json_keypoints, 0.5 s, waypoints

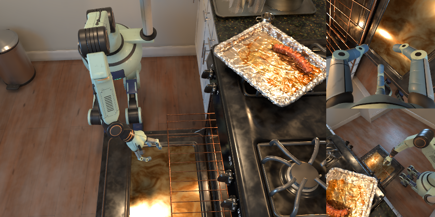R 486 217 243, 2 61 -80, -4 -79 -61, 64, tips 0 -40 147, 35 20 147, -34 20 147. Camera 1168 268 1467, -60 0 -80, 3 100 -2
{"arm": {"points": [483.5, 144.0, 338.5, 487.3, 250.0, 268.4, 484.2, 183.4, 217.7], "thumb": [0.0, -39.8, 146.8], "index": [34.8, 20.1, 146.6], "middle": [-34.1, 20.1, 146.5]}}

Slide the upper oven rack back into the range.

{"arm": {"points": [481.6, 158.1, 297.7, 486.2, 263.8, 227.5, 483.1, 197.4, 176.9], "thumb": [0.0, -39.6, 146.7], "index": [34.4, 20.0, 146.6], "middle": [-34.4, 20.3, 146.6]}}
